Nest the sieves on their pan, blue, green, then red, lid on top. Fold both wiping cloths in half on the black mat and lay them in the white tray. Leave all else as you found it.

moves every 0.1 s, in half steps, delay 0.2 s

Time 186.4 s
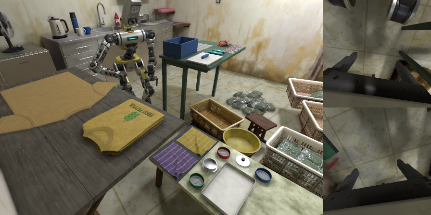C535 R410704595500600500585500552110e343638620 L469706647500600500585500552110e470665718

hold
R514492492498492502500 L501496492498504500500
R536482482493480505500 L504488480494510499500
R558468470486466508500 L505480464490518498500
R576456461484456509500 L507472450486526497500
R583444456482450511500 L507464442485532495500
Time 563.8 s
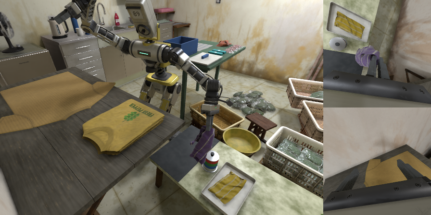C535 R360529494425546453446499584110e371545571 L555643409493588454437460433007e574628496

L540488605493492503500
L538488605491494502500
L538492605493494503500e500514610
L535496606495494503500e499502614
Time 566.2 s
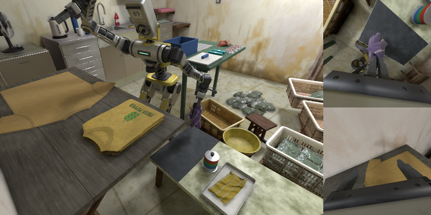C535 R360529494425546453446499584110e371545571 L563676508486599501456495410007e553634577

hold
hold
hold
hold
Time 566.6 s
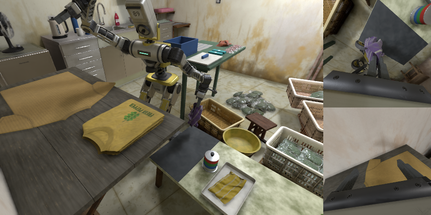C535 R360529494425546453446499584110e371545571 L563676508486599501456494410007e553634577

hold
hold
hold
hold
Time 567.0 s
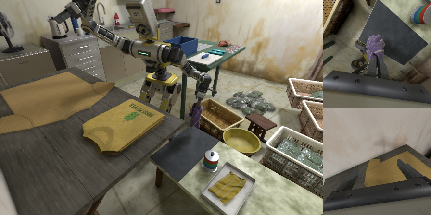C535 R360529494425546453446499584110e371545571 L563676508486599501456494410007e553634577

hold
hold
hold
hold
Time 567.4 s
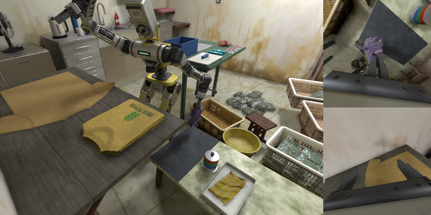C535 R360529494425546453446499584110e371545571 L563676508486599501456494410007e553634577

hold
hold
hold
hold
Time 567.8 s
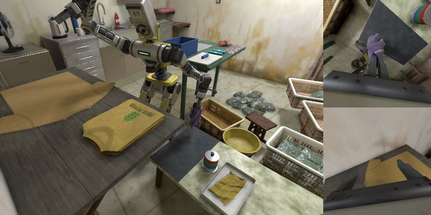C535 R360529494425546453446499584110e371545571 L563676508486599501456494410007e553634577

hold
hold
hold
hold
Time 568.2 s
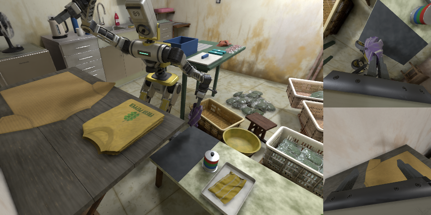C535 R360529494425546453446499584110e371545571 L563676508486599501456494410007e553634577

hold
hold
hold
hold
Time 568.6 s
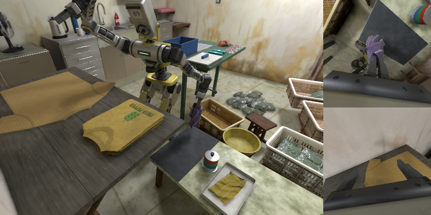C535 R360529494425546453446499584110e371545571 L563676508486599501456494410007e553634577

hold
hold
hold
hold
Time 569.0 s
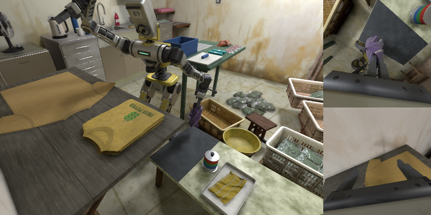C535 R360529494425546453446499584110e371545571 L563676508486599501456494410007e553634577

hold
L492520490
L485540481
L480550474502500500500
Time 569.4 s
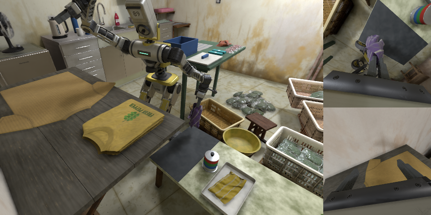C535 R360529494425546453446499584110e371545571 L563676508486599501456494410007e553634577

L478554474
L477556471502500498500e486530475
L477556471e485530473
L477556469500500498500e489528473
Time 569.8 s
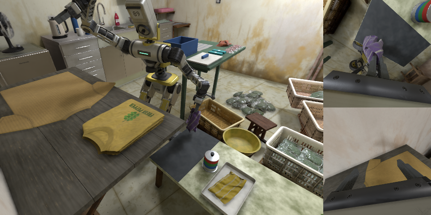C535 R360529494425546453446499584110e371545571 L559684504486599501456495410007e552638573

L478556465499500496500e489528472
L477556459499500494500e488530465
L474558453498500491500e487530461
L475558449496500487500e484530456
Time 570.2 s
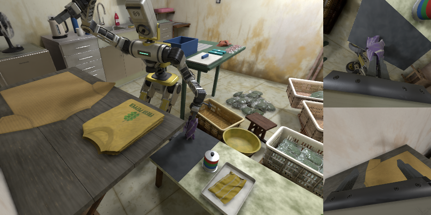C535 R360529495425546453446499584110e371545571 L554699496488599502455497411007e549645566

L476558445496500487500e480530454
L474556442496500487500
L474556442494500487500
L476554441494502487500
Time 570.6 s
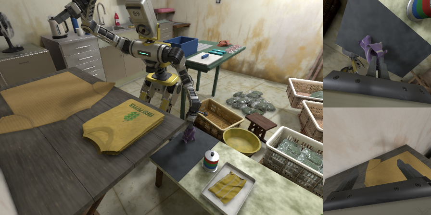C535 R360529495425546453446499584110e371545571 L548711485496600501455499411007e546652557

L477552437492504486500
L477550435492506486500
L477550435492506486500e472520444
L480548433491508484500
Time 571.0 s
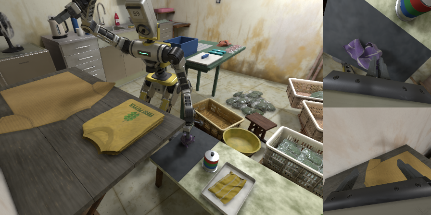C535 R360529494425546453446499584110e371545571 L543723472506600496454500411007e542657545

L479548435491508484500
L481546438492508486500
L481544439492508488500
L482542444492508490500
